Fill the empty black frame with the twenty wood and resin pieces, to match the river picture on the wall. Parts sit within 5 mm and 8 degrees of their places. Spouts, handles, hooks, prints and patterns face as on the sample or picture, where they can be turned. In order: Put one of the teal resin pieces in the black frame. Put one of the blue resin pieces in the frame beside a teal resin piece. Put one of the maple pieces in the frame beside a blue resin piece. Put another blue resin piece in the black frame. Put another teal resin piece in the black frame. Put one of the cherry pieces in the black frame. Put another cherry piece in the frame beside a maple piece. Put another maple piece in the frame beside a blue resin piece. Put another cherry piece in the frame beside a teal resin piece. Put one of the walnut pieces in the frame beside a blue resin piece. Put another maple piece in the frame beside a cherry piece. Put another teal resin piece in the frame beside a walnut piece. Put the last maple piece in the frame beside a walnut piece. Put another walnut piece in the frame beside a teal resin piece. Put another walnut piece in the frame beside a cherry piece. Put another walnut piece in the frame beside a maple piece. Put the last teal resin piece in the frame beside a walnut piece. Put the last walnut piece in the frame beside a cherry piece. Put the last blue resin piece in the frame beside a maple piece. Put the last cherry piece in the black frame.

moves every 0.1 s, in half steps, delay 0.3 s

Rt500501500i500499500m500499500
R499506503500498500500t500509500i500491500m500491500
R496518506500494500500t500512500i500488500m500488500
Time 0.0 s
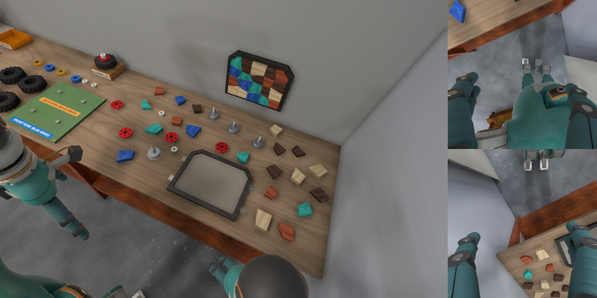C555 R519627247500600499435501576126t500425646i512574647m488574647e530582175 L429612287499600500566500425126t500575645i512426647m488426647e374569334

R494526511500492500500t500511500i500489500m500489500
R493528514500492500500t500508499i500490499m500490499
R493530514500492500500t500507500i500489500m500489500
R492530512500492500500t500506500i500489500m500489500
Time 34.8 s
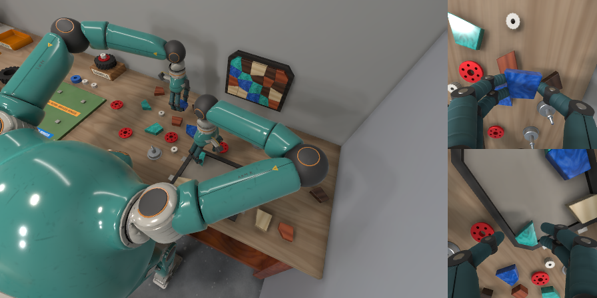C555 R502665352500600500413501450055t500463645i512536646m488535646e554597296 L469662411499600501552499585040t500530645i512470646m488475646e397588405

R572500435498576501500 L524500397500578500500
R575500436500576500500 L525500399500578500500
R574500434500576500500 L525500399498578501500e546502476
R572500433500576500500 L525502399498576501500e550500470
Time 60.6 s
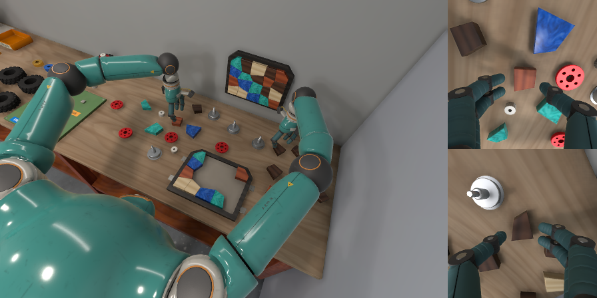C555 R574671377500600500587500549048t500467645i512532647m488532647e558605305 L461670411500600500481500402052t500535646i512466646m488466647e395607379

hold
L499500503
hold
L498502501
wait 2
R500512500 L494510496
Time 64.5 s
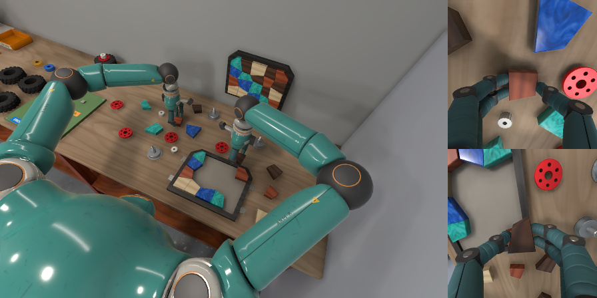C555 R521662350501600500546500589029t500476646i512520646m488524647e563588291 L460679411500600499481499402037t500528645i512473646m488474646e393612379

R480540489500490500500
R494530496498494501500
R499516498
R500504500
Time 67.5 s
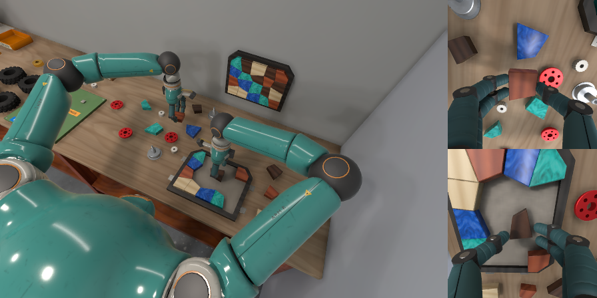C555 R512667344500600500536500593048t500467646i512531647m488532647e563588291 L467662399500600500477500403037t500528645i512473646m488474646e396602378

R610500508500518500500 L556500407500506500500
R608500509500518500500i500501500 L556500407500506500500
R610500508501518497500e516506471 L556500405498506501500
R610500508501518497500e510504476 L556500405498504501500
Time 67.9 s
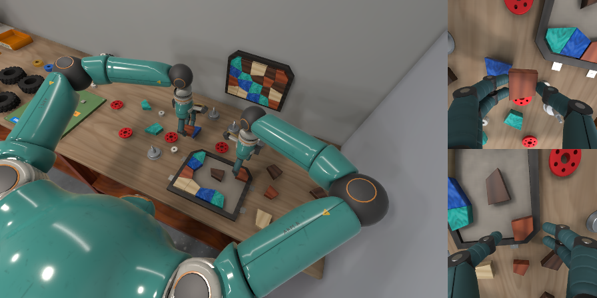C555 R535664345500600500549501587062t500460645i512538647m488539646e570590280 L479661379500600500472500404037t500528645i512473646m488474646e406600376

R608498509500518500500e508508484 L555500408500506500500
R608500509500516500500e507512491 L555502408500506500500e569492473
R608500509502516499500e506512498 L556500407497506499500e570488466
R608500509502518499500 L556500407497506499500e573492461
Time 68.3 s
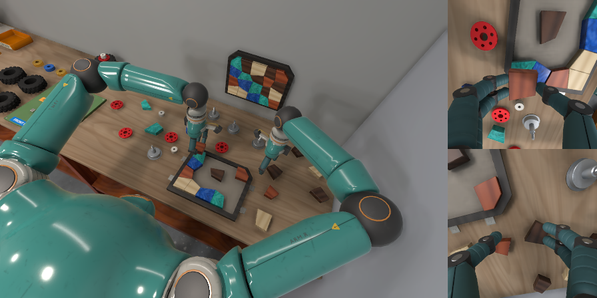C555 R559664346500600500560500580062t500460645i512539647m488540646e573592274 L491661358499600500469500405037t500528645i512473646m488474646e421599372

R608500509499518498500 L556502405500506500500e575498456
R608502509499518498500 L554502406500506500500
R605500508502518499500 L553504410
R601504508502516499500 L549512416500504500500
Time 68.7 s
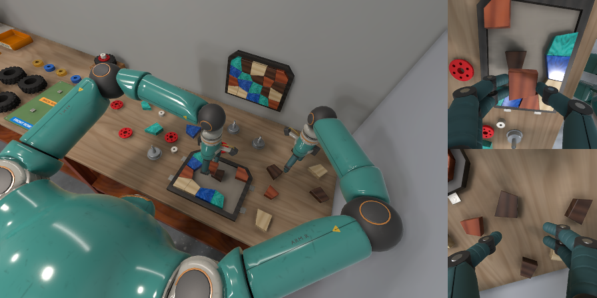C555 R583664348499600500570501571063t500460645i512539647m488540646e573595276 L503662337499600499464499407037t500528645i512473646m488474646e437598364

R581514507501514497500 L538526434500506500500
R559526506499512498500 L525538457
R532528504499508498500 L513538479499502498500
R510524502 L506528493499502498500
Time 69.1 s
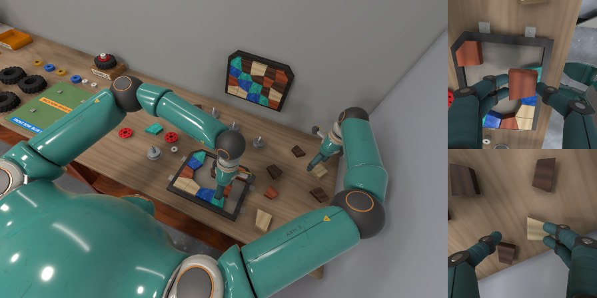C555 R605665349499600500579501562063t500460645i512539647m488540646e571602284 L515663318499600500461499408037t500528645i512473646m488474646e451599352

R502514499 L499514498
L500504500
R500500500
hold
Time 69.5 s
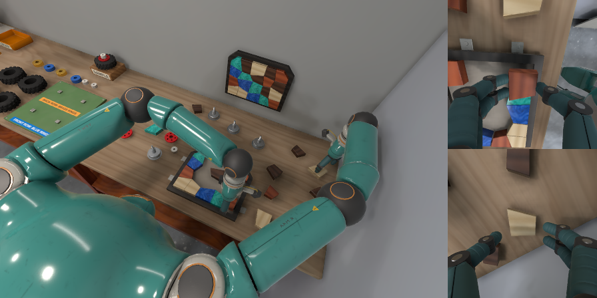C555 R611670350500600500581500558063t500460645i512539647m488540646e571606287 L517671314499600500459499409037t500528645i512473646m488474646e453603351

hold
hold
R503512501 L503506501
R503524503501502502500t500503500i500498500m500497500 L504514500
R502532504t500504500i500497500 L504520500
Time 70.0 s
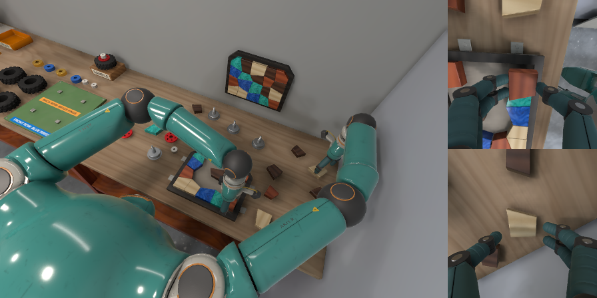C555 R611670350500600500581500558063t500460645i512539647m488540646e571606287 L517671314500600500459499409037t500528645i512473646m488474646e453603351

R501530502500500500500t500502500i500498500 L502522499
R500526500t500504500i500497500m500497500 L500518500
R500520500i500497500m500497500 L498514501
R498512501t500505500i500495500m500495500
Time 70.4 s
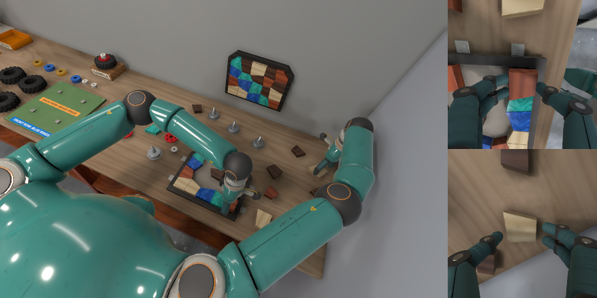C555 R612676350500600500582500558058t500463645i512537647m488537646e570609289 L518675314500600500459499409037t500528645i512473646m488474646e454605351

Rt500505500i500495500m500495500 L500502500
R501500497t500505500i500495500m500495500
Rt500499500i500499500m500495500
Rt500502499i500498499m500499500
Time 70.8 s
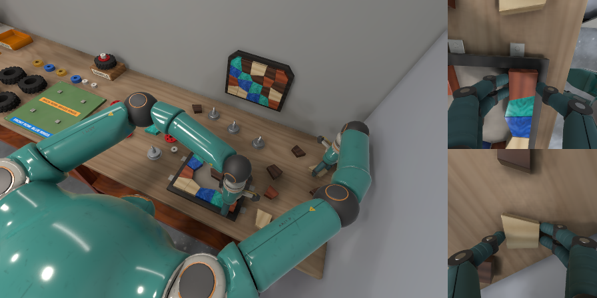C555 R611679350500600500582500558050t500466645i512533647m488533646e571611289 L518676314500600500459499409037t500528645i512473646m488474646e454606351

Rt500507499i500495499m500496500
Rt500513497i500492498m500494499
Rm500493499
R500498500t500512497i500490498m500492498 Lt500492498i500506499m500506499
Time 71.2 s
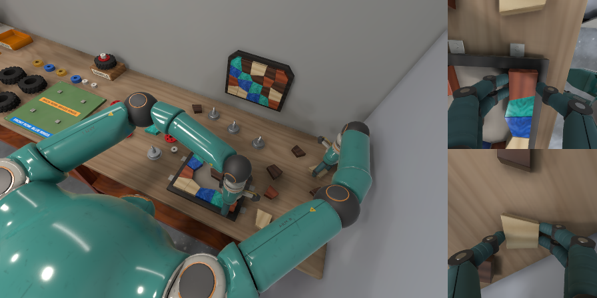C555 R612679350500600500582500558049t500466645i512532647m488532647e571611288 L518676314500600500459499409037t500528645i512473646m488474646e454606351

R500488500t500511498m500491498 Lt500497500i500502500m500502500
R500474500500504500500e498480501 L500502500t500501500i500499500m500499500
R494452502500522500500 L500500500t500502500i500498500m500498500
R484438509500544500500 L500496500t500503500i500497500m500497500
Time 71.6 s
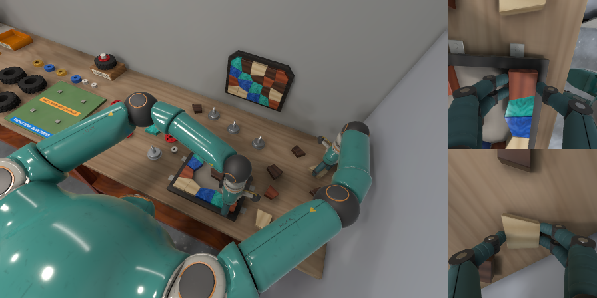C555 R612678350500600500582500558047t500468645i512532646m488532646e571610288 L518676314500600500459499409038t500528645i512473646m488473647e454606351

R463436520500562500500 L500484500
R439448530499572503500 L498474501500496500500t500503500i500497500m500496500
R426464535499574503500 L493458509500484500500t500507500i500493500m500492500
R423482539498572501500e483472511 L483448520500470500500
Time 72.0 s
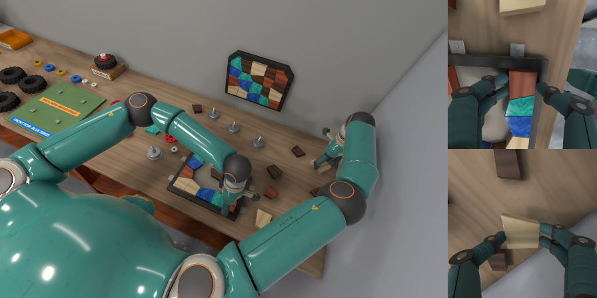C555 R607667352500600500595500531047t500468645i512532646m488531646e570603288 L518675314500600500459499409043t500531645i512470646m488471647e454606351

R432494535498562501500e483478516 L467454546500454500500
R444498528501550502500 L450472571500444500500i500497500
R461502521501536502500 L441490581498440501500e429480554
R476498515500524500500 L440494584500438500500t500501500
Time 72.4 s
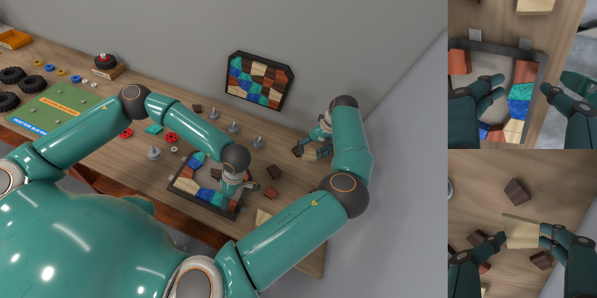C555 R592661360500600500598500480047t500468645i512532646m488531646e567597290 L514665320500600500479500402056t500537645i512464646m488464647e449599355

R487500505 L440498584500438500500
L440502584499438503500
L443500580499440503500
L446500577500444500500
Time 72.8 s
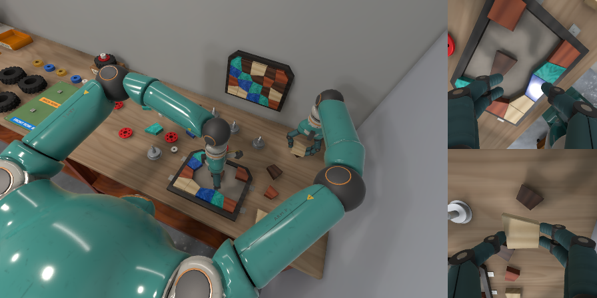C555 R586662363500600500592500462047t500468645i512532646m488531646e565596292 L501664338501600500526500403058t500538645i512463646m488463647e433596366

L454500565500452500500
L463500552501462502500
L474500537501474502500
L484500524500484500500
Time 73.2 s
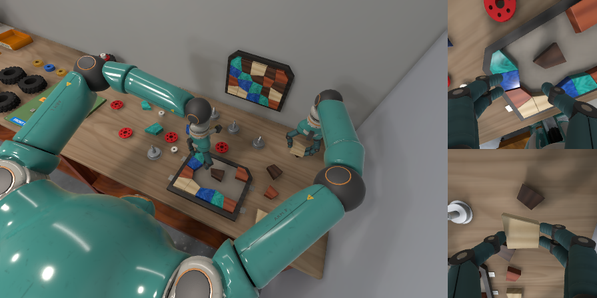C555 R586662363500600500592500462047t500468645i512532646m488531646e566596292 L489664354501600499563499422058t500538645i512463646m488463647e418595372

R500500500500502500500 L491500510500492500500
hold
L502500499
hold
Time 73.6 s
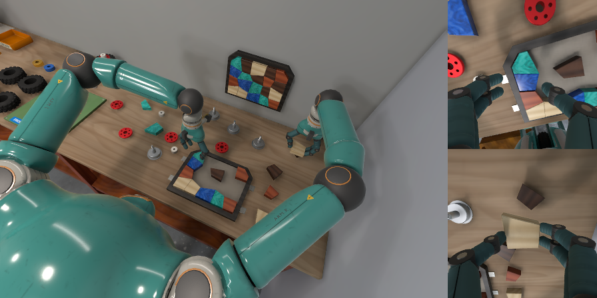C555 R586662363500600500592500461047t500468645i512532646m488531646e566596292 L485664360500600499573500432058t500538645i512463646m488463647e413595374

hold
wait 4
B499503500
B495509500
R496498502 B489517500
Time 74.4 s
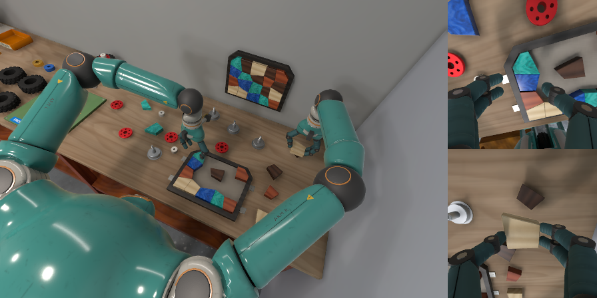C555 R586662363500600500592500461047t500468645i512532646m488531646e566596292 L485664360500600500573500432058t500538645i512463646m488463647e413595374

B485523500
B482527500
B482528501
B485524501
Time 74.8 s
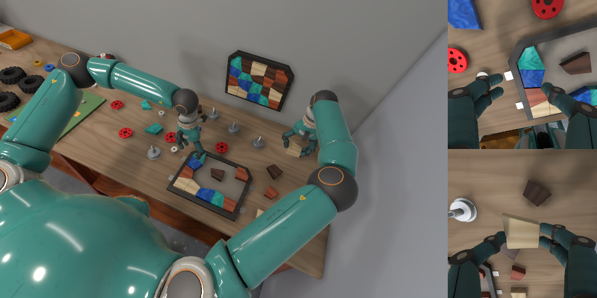C555 R578662363500600500592500461047t500468645i512532646m488531646e558596291 L478664359500600500573500432058t500538645i512463646m488463647e406595373

B490517500
B495508500
hold
hold
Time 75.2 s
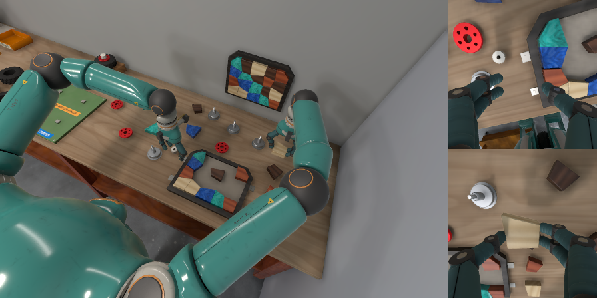C555 R565661361500600500592500461047t500468645i512532646m488531646e546596290 L465664357500600500573500432058t500538645i512463646m488463647e393595371

hold
hold
hold
hold
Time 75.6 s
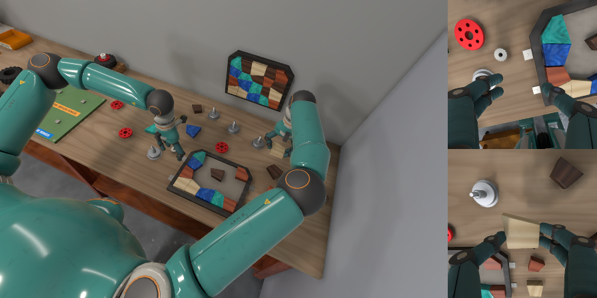C555 R566662361500600500592500461047t500468645i512532646m488531646e545596289 L465664357500600500573500432058t500538645i512463646m488463647e393595371

hold
R490500491
R476500480
R462498462
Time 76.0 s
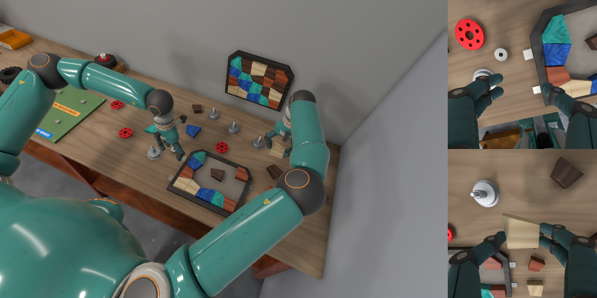C555 R566662361500600500592500461047t500468645i512532646m488531646e545596289 L465664357500600500573500432058t500538645i512463646m488463647e393595371

R448498448
R438500439
R432500435e518474438 Le498500501
R428500432
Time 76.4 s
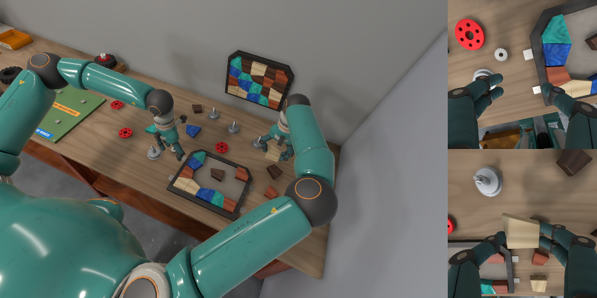C555 R557661354500600500592500461047t500468645i512532646m488531646e549592280 L465664357500600500573500432058t500538645i512463646m488463647e393595371

R426500431
R428500431
R428502432
R432510437
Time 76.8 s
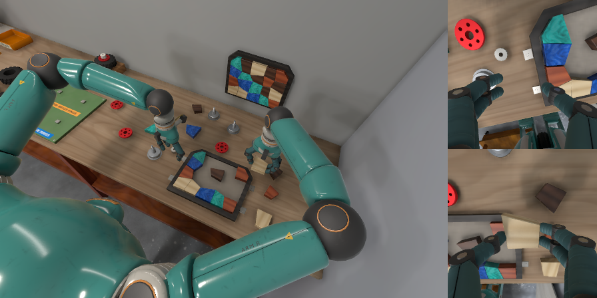C555 R542662339500600501592500461047t500468645i512532646m488531646e553588267 L465664357500600500573500432058t500538645i512463646m488463647e393595371

R439518443e503496475
R456530458e500498489
R472538475
R486536488i500491499
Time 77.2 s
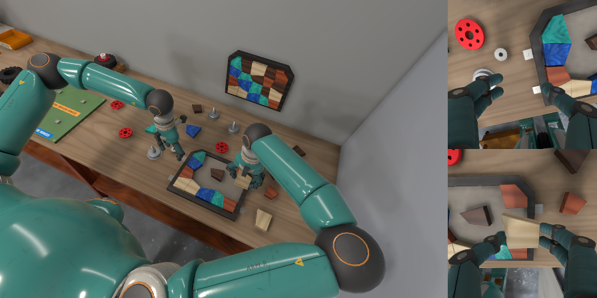C555 R527664326500600501592500461047t500468645i512532646m488531646e554587258 L465664357500600500573500432058t500538645i512463646m488463647e393595371

R497524497
R499514498
hold
hold
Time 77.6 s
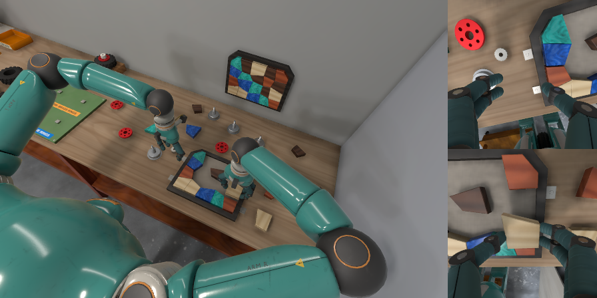C555 R523670322499600501592501461047t500468645i512532647m488531646e554588259 L465664357500600500573500432058t500538645i512463646m488463647e393595371

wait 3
R503500501
hold
R502500499
hold
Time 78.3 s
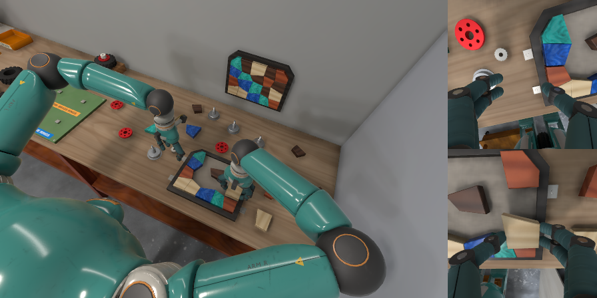C555 R523671322499600501592501461047t500468645i512532647m488531646e555588259 L465664357500600500573500432058t500538645i512463646m488463647e393595371

hold
R498506501
R496514502
R496520502
R498520501
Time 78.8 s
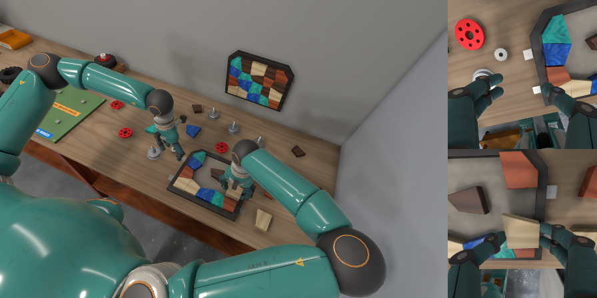C555 R523672322499600501592501461047t500468645i512532647m488531646e555588259 L465664357500600500573500432058t500538645i512463646m488463647e393595371

R500516500
R500512500
hold
hold
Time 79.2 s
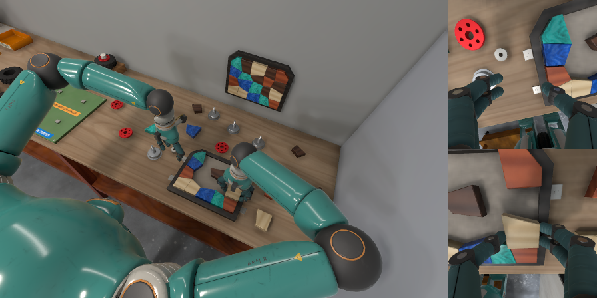C555 R523676322499600500592501461047t500468645i512532647m488531646e555590260 L465664357500600500573500432058t500538645i512463646m488463647e393595371

R500500500
hold
Rt500509498i500493499m500493499 L499500503
R500502500t500503500i500498500m500498500 L492500512
Rt500499500i500501500m500501500 L483500527
R500500500499500498500t500498500i500502500m500502500 L471500545
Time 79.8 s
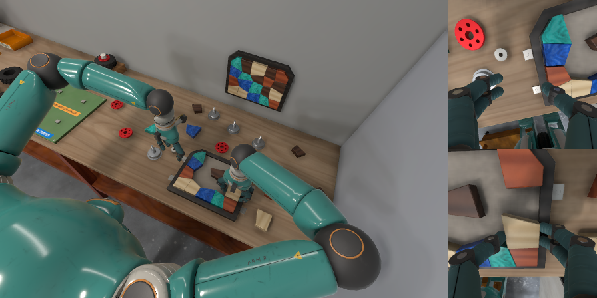C555 R523676322499600500592501461047t500468645i512532647m488531646e555590261 L465664357500600500573500432058t500538645i512463646m488463647e393595371

R500498500t500497500i500503500m500503500 L463500561
R498488501 L456500575
R500474500500496500500t500496500i500504500m500504500 L450500582
R505460496500480500500t500493500i500507500m500507500 L447498585
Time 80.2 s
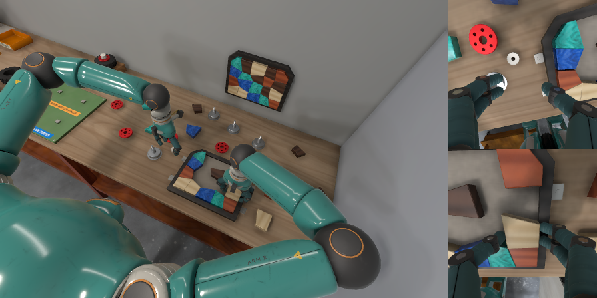C555 R523677322500600500592500461051t500465646i512534647m488533647e555590261 L459664366500600500573500432058t500538645i512463646m488463647e386596373

R513452490500460500500 L449500584e455502501
R527456478500442500500m500505500 L452502581
R542468465500432500500 L455506573502500499500
R551486457499426498500t500499500 L465520556
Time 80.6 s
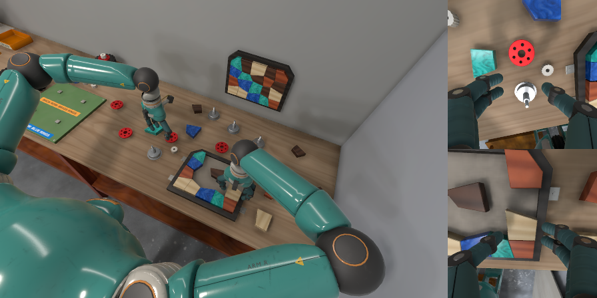C555 R524669321500600500597500476063t500460646i512540647m488539647e555588257 L448664384500600499573499432058t500538645i512463646m488463647e375598374

R555492455499424498500 L479526537
R555498455499424498500 L488530518
R555500455499426498500 L496524506
R551504457499428498500 L500514500
